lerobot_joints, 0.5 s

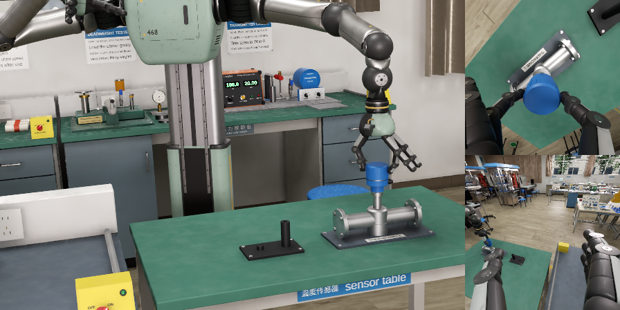R joints 63 58 -30 143 -60 -18 -157, 508 -77 1427, 68 67 -29, 71 -70 7, 126, tips 0 -75 145, 23 74 147, 0 74 147, -23 74 147. L joints 64 68 -75 52 -77 -1 144, 468 657 992, 0 -1 -100, -32 -95 1, 56, tips 0 37 145, 23 -102 129, 0 -37 147, -23 -102 129. Torso joints 915. Base. Camera 2204 686 1437, -95 -23 -23, -22 97 -5
{"right_j1.pos": 63.4, "right_j2.pos": 58.4, "right_j3.pos": -30.2, "right_j4.pos": 142.7, "right_j5.pos": -60.2, "right_j6.pos": -18.3, "right_j7.pos": -157.3, "right_grip.pos": 100, "right_thumb_x.pos": 0.0, "right_thumb_y.pos": -75.3, "right_thumb_z.pos": 145.1, "right_index_x.pos": 23.0, "right_index_y.pos": 73.6, "right_index_z.pos": 146.7, "right_middle_x.pos": 0.0, "right_middle_y.pos": 73.6, "right_middle_z.pos": 146.7, "right_ring_x.pos": -23.0, "right_ring_y.pos": 73.6, "right_ring_z.pos": 146.7, "left_j1.pos": 63.9, "left_j2.pos": 68.5, "left_j3.pos": -74.7, "left_j4.pos": 51.9, "left_j5.pos": -77.2, "left_j6.pos": -1.2, "left_j7.pos": 143.6, "left_grip.pos": 44, "left_thumb_x.pos": 0.0, "left_thumb_y.pos": 37.0, "left_thumb_z.pos": 145.3, "left_index_x.pos": 23.0, "left_index_y.pos": -102.4, "left_index_z.pos": 129.5, "left_middle_x.pos": 0.0, "left_middle_y.pos": -36.6, "left_middle_z.pos": 146.7, "left_ring_x.pos": -23.0, "left_ring_y.pos": -102.5, "left_ring_z.pos": 129.2, "t1.pos": 914.7, "forward.pos": 0.0, "left.pos": 0.0, "turn_left.pos": 0.0}

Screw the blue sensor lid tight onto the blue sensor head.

{"right_j1.pos": 63.4, "right_j2.pos": 58.4, "right_j3.pos": -30.2, "right_j4.pos": 142.8, "right_j5.pos": -60.3, "right_j6.pos": -18.3, "right_j7.pos": -157.2, "right_grip.pos": 100, "right_thumb_x.pos": 0.0, "right_thumb_y.pos": -75.3, "right_thumb_z.pos": 145.1, "right_index_x.pos": 23.0, "right_index_y.pos": 73.6, "right_index_z.pos": 146.8, "right_middle_x.pos": 0.0, "right_middle_y.pos": 73.6, "right_middle_z.pos": 146.8, "right_ring_x.pos": -23.0, "right_ring_y.pos": 73.6, "right_ring_z.pos": 146.8, "left_j1.pos": 66.3, "left_j2.pos": 68.8, "left_j3.pos": -78.9, "left_j4.pos": 52.7, "left_j5.pos": -76.1, "left_j6.pos": 0.4, "left_j7.pos": 106.5, "left_grip.pos": 30, "left_thumb_x.pos": 0.0, "left_thumb_y.pos": 20.7, "left_thumb_z.pos": 141.8, "left_index_x.pos": 23.0, "left_index_y.pos": -92.5, "left_index_z.pos": 137.6, "left_middle_x.pos": 0.0, "left_middle_y.pos": -9.7, "left_middle_z.pos": 140.2, "left_ring_x.pos": -23.0, "left_ring_y.pos": -92.2, "left_ring_z.pos": 137.8, "t1.pos": 914.7, "forward.pos": -0.1, "left.pos": 0.0, "turn_left.pos": 0.0}
